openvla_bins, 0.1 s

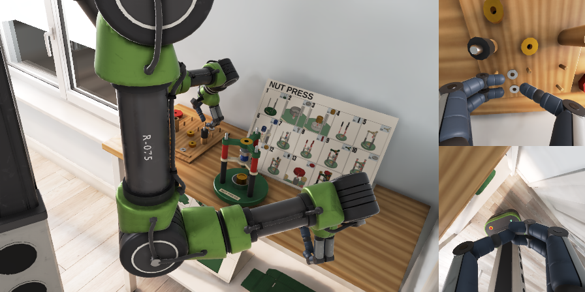R 197 237 854, -6 83 55, 26 55 -80, 0, tips 0 -4 128, 12 4 130, -12 5 130. L -46 -82 1437, -7 84 55, -70 -43 57, 22, tips 0 20 129, 12 -19 131, -12 -19 131. Base. Camera 770, 7 -84 -55

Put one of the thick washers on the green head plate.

128 128 128 128 128 128 0 128 128 128 128 128 128 128 128 128 128 133 132 128 125 126 44 128 128 128 128 128 128 128 128 128 128 128 128
